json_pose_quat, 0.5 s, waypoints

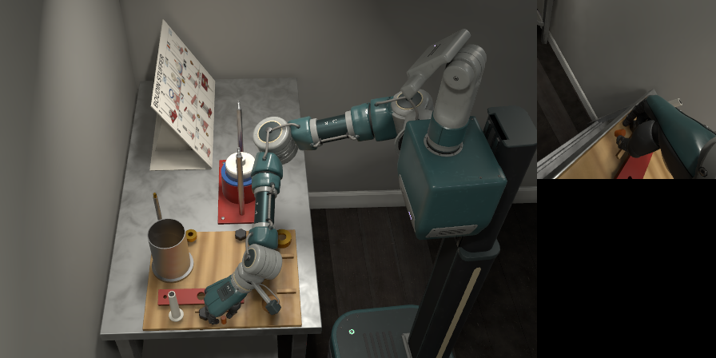R 549 102 40, 5 -14 -99, 94 35 -1, 9, tips 15 30 124, 15 64 126, 6 43 74, -10 40 66, -22 40 60. Base. Camera 518 886 1428, -7 -66 -75, -99 11 0
{"arm": {"position": [0.549, 0.102, 0.040], "rotation": [0.061, 0.570, 0.818, -0.046], "gripper": 0.009, "thumb": [0.015, 0.030, 0.124], "index": [0.015, 0.064, 0.126], "middle": [0.006, 0.043, 0.074], "ring": [-0.010, 0.040, 0.066], "little": [-0.022, 0.040, 0.060]}, "base": [0.000, 0.000, 0.000]}

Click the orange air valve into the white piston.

{"arm": {"position": [0.549, 0.103, 0.040], "gripper": 0.000, "thumb": [0.015, 0.037, 0.125], "index": [0.016, 0.055, 0.126], "little": [-0.021, 0.040, 0.060]}}
